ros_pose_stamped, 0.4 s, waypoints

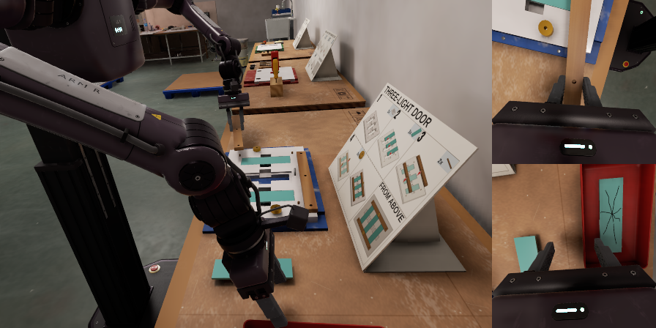R 460 -429 65, 33 -1 -94, -4 -100 -1, 70. L 336 300 77, 4 -30 -95, -99 -12 0, 30. Base. Camera 465 -772 489, -9 88 -46, 99 5 -9
right_pose: {position: {x: 0.4604, y: -0.4288, z: 0.0649}, orientation: {x: 0.985, y: -0.019, z: 0.169, w: 0.000}}
right_gripper: {position: 0.0701}
left_pose: {position: {x: 0.3358, y: 0.2999, z: 0.0773}, orientation: {x: 0.739, y: -0.657, z: 0.114, w: 0.101}}
left_gripper: {position: 0.0295}
base: {forward: 0.0000, left: 0.0000, turn_left: 0.000}

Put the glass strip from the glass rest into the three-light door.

right_pose: {position: {x: 0.4034, y: -0.3140, z: 0.0505}, orientation: {x: 0.988, y: -0.010, z: 0.157, w: -0.001}}
left_pose: {position: {x: 0.3358, y: 0.3003, z: 0.0775}, orientation: {x: 0.739, y: -0.657, z: 0.114, w: 0.101}}
left_gripper: {position: 0.0156}
base: {forward: 0.0000, left: -0.0001, turn_left: 0.000}
